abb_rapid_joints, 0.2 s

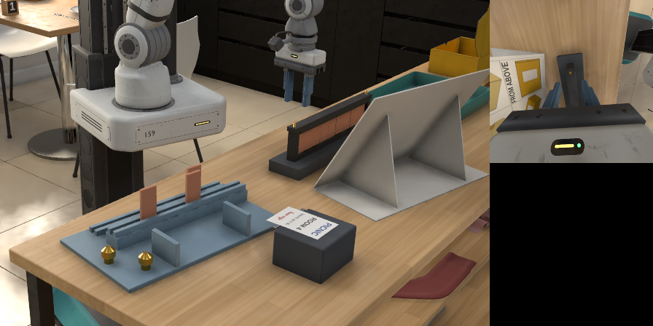R joints -26 15 117 0 48 -79, 455 194 186, 0 0 -100, -96 -26 0, 40. Torso joints 481. Base. Camera 1706 -864 732, -74 54 -40, 58 82 4
MoveAbsJ [-26.2,14.8,117.1,-0.2,48.0,-78.9], vmax, fine, tool0;
g_MoveTo 39.8;
Set_torso [481.2];
Set_base [0.0,0.0,0.0];

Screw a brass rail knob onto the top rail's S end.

MoveAbsJ [-18.8,14.2,118.0,-0.4,48.1,-85.6], vmax, fine, tool0;
Set_base [-0.1,0.0,0.0];
